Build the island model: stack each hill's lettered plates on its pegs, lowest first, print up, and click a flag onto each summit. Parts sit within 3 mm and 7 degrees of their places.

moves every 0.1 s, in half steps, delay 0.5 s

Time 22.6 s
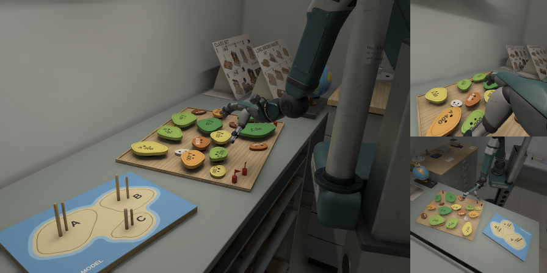C524 R522602508431572505490484598096t515469611i522624611m504625612e582487453

B524499469
R497498497 B513499484
hold
hold
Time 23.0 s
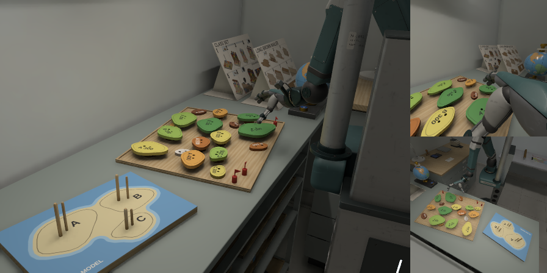C524 R551602545433572519510484598096t515469611i522624611m504625612e599487480

R500500500
hold
hold
R500500500500500500500 B500500500
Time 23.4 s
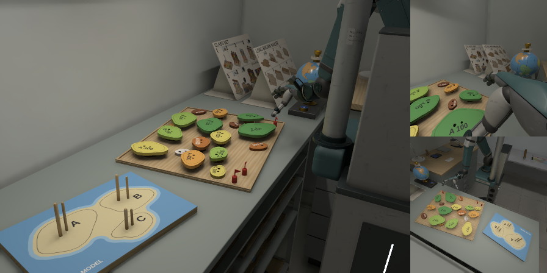C524 R564601558435572524518484597096t515469611i522624611m504625612e609487492

hold
hold
hold
hold
R480514503499494496500t500503502m500499500
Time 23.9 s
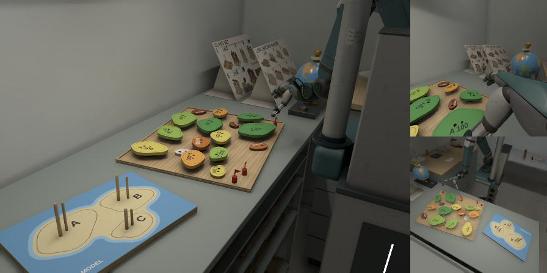C524 R564601558435572524518484597096t515469611i522624611m504625612e609487492

R457532508500488492500t500515508i499492504m500494502
R437548511499484488500t500504503i500500501m500499501
R433554511499482486500t500516508i499491505m500494503
R446554508497486488500t500494497i500502500m500501501
R466554504499490494500t500505502i500495502m500497501
R484552502t500491495i500504498m500502500
R494550499t500494496i500503499
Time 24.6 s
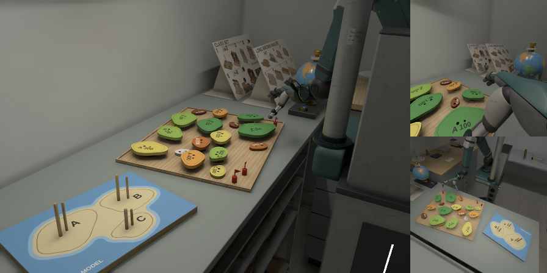C524 R560604558436574521513484598096t515472614i521623612m504624613e607489494

R500548500500500500500
R502544500i500501500
R502526500t501498499
R500510500
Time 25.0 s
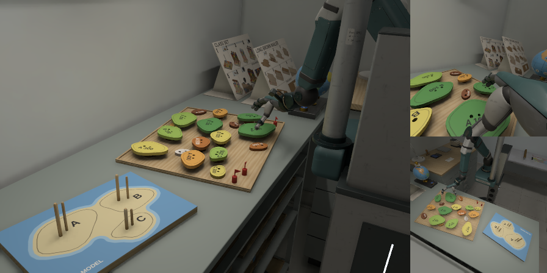C524 R549616560440579514502484599096t515478617i521619615m504621615e599497501

hold
Rt501499500
Ri500493505m500494505
Ri500487508m500488508
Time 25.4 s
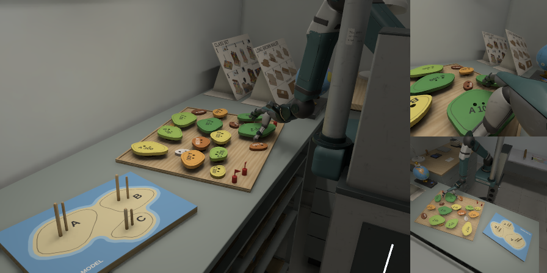C524 R548626560440579514502484599096t514473614i521622614m504622615e594505506

Rt500501500i500490507m500490506
Rt499504502i500501498m500502497
Rt499506503i500504497m500506495
hold
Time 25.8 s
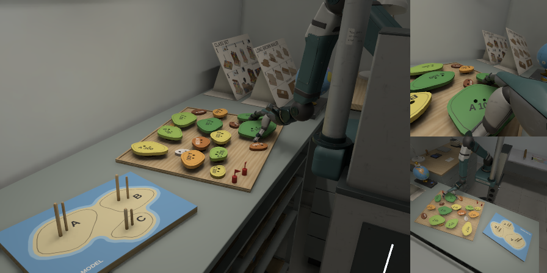C524 R548627560440579514502484599096t515471613i521622614m504622615e594506507

Rt500507503i500497501m500498501
Ri500496502
Rm500497502
hold
